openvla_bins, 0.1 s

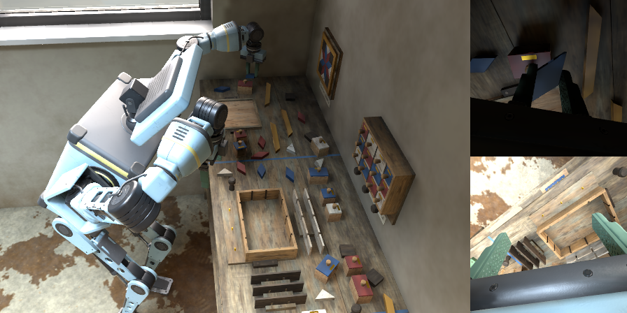R -68 39 1283, -2 74 68, 28 -65 71, 110. L 81 -396 2069, -2 74 67, 91 29 -30, 30. Base. Camera 1211, 2 -74 -68

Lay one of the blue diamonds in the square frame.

128 128 128 128 128 128 255 128 128 127 128 128 128 50 128 128 128
